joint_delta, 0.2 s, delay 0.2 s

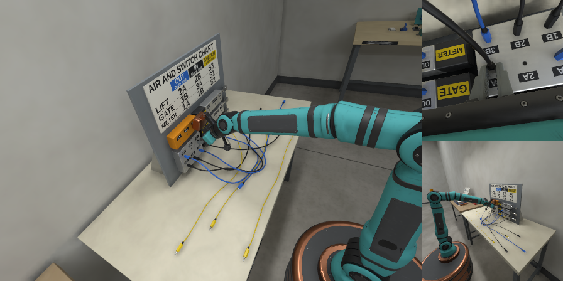R joints 20 1 109 20 22 -25, 779 -226 134, 74 -13 -66, 17 99 0, 14. Camera 409 413 756, 34 -68 -65, -93 -34 -13

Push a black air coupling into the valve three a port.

R501499503509495491515
